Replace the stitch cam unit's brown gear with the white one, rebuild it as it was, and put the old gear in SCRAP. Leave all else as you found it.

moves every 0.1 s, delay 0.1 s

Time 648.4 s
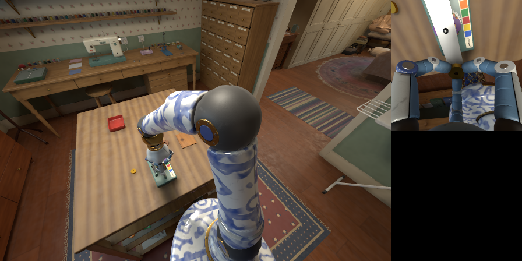C547 R460645336500600500594500467022t500481632i516509632m484510632e509537290

Rt500498500i502501500m498501500
Rt500498500
Rt500497500i502502500m497501500
R500501500500496500500m498501500
R500501500500476500500t500499500
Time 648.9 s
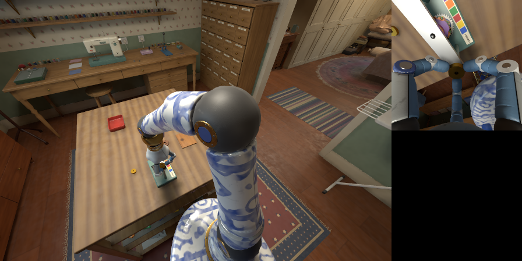C547 R460645336499600500586501449029t500477632i519511633m481512632e508536290

R500501500500453500500i501501500
R501501500500441500500t500500501i501501500m499500500
R501501500500439500500
R500501500500440500500
R500501500500440500500
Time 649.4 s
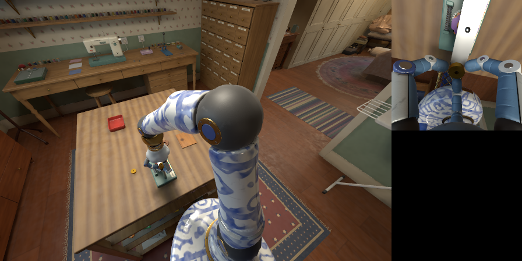C547 R460645336500600501590500543031t500477633i520512633m480512632e510537291

R500501500500440500500
R500501500500439500500
R500501500500439500500
R500501500500439500500
R500501500500440499500e507501507
